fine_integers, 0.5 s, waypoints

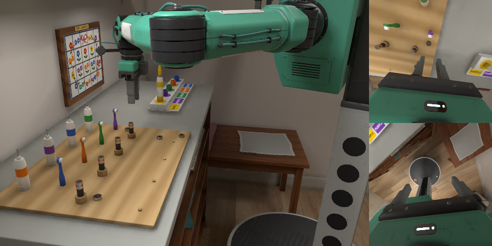R 302 -157 337, 0 0 -100, 0 -100 0, 110. L 486 421 119, 1 0 -100, 37 -93 0, 31. Base. Camera -154 1152 426, 49 -79 -38, -85 -53 2
30174,-15672,33656,31404,-1,-34,11000,48620,42148,11947,-30842,-5978,-82,3083,0,0,0

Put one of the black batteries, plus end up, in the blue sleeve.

30179,-15665,33658,31413,-2,-32,11000,45401,47411,8982,-30801,-5985,-33,3083,-15,12,0
